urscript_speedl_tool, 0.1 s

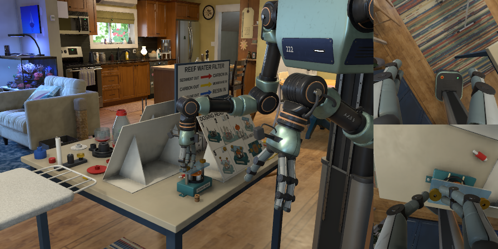R 3 472 1200, -1 100 0, 40 0 92, 20, tips 0 -21 145, 12 14 146, -12 18 146. L 177 324 689, -33 94 -10, -31 0 95, 126, tips 0 75 145, 12 -74 147, -12 -74 147. Base. Camera 1386, 0 25 97, 100 -1 0

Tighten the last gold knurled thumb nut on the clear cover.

speedl(in_tool([-0.001, -0.001, -0.040, 0.00, 0.00, 0.00]), a=5) # right
rq_move(218) # right
set_thumb([0.000, 0.000, 0.000]) # right
set_index([0.000, 0.000, 0.000]) # right
set_middle([0.000, 0.000, 0.000]) # right
speedl(in_tool([0.000, 0.000, 0.000, 0.00, 0.00, 0.00]), a=5) # left
rq_move(0) # left
set_thumb([0.000, 0.000, 0.000]) # left
set_index([0.000, 0.000, 0.000]) # left
set_middle([0.000, 0.000, 0.000]) # left
set_base([0.000, 0.000, 0.00])
